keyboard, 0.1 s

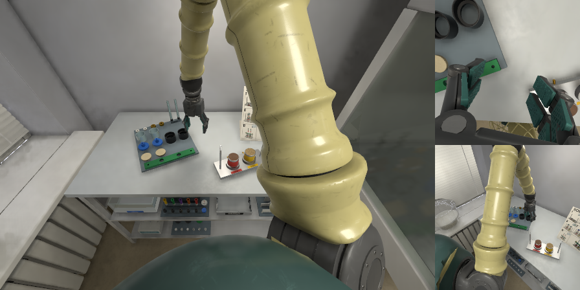R -102 531 646, 0 100 -1, 98 0 -21, 76. Head -39 45. Camera 705, 0 71 70, 100 0 0

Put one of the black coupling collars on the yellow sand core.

> a15 f9 w17 e4
